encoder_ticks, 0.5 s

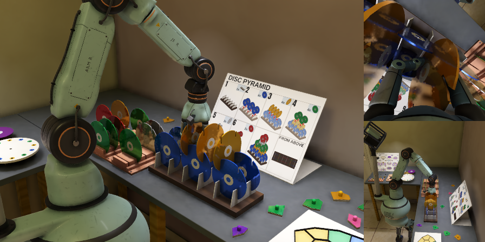R joints 90 17 119 11 47 -113, -14 -397 125, -2 5 -100, 96 27 0, 0, tips 0 -7 144, 4 5 145, -6 5 145. Torso joints 257. Base. Camera -989 231 687, 79 -47 -38, -51 -86 1
3070,2239,3405,2170,2587,763,0,0,-7,144,4,5,145,-6,5,145,257,0,0,2048

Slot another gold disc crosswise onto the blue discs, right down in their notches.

3066,2239,3405,2170,2592,767,2,0,-9,144,6,6,145,-8,6,145,257,0,0,2048
